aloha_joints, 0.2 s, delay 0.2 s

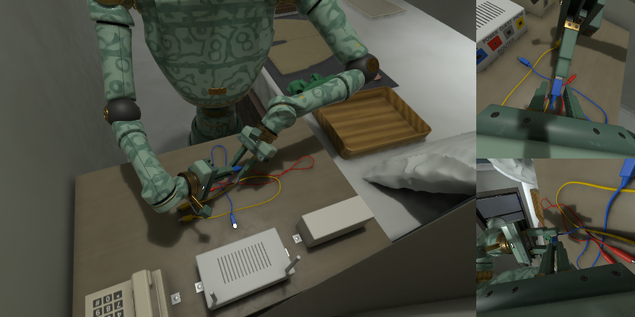R joints 38 10 -32 69 128 -116 39, 423 -7 102, -43 80 -42, 21 -37 -91, 7. L joints 50 41 -81 116 50 -48 31, 408 25 87, 33 -63 -70, -88 -47 1, 33. Torso joints 354. Base. Camera 799 -56 702, -57 12 -82, 17 98 2
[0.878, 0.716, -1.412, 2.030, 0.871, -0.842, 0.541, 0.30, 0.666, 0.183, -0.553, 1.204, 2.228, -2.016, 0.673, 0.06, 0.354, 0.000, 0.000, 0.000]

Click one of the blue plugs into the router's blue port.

[0.879, 0.715, -1.412, 2.028, 0.873, -0.840, 0.539, 0.00, 0.665, 0.184, -0.553, 1.206, 2.227, -2.012, 0.682, 0.00, 0.354, 0.000, 0.000, 0.000]
